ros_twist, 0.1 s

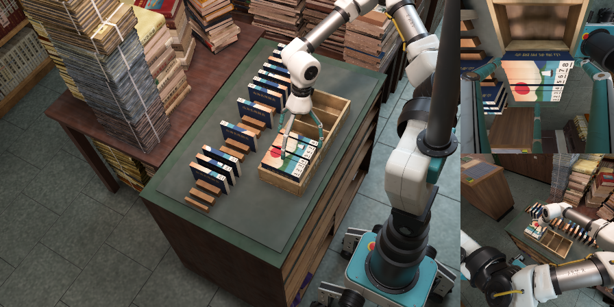R 432 -66 134, 0 33 -95, -87 47 16, 154, tips 0 -88 200, 76 44 199, -65 37 202. Base. Camera -18 717 1397, 40 -42 -81, -84 -52 -15

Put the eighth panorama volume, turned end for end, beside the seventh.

twist: {linear: {x: -0.003, y: 0.000, z: -0.015}, angular: {x: 0.00, y: 0.00, z: 0.00}}
gripper: {position: 0.139}
thumb: {thumb_x: 0.000, thumb_y: 0.000, thumb_z: 0.000}
index: {index_x: 0.000, index_y: 0.000, index_z: 0.000}
middle: {middle_x: 0.000, middle_y: 0.000, middle_z: 0.000}
cmd_vel: {linear: {x: 0.000, y: 0.000}, angular: {z: 0.00}}
